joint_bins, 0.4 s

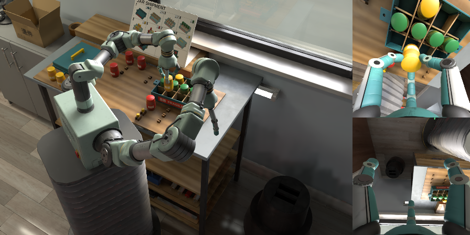R joints -23 132 56 96 -98 135 81, 377 -319 1274, 0 0 -100, 0 100 0, 142, tips 0 -82 147, 71 41 147, -71 41 147. L joints 95 35 -76 94 -135 135 2, 517 188 1055, 0 0 -100, 99 -13 0, 37, tips 0 26 145, 23 -13 145, -23 -13 145. Torso joints 357. Base. Camera -235 -1147 2340, 36 60 -72, 85 -53 -2

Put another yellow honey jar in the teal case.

128 128 128 128 128 128 128 255 128 128 128 128 128 128 128 128 128 101 130 136 136 114 117 135 40 128 128 128 128 128 128 128 128 128 128 128 128 128
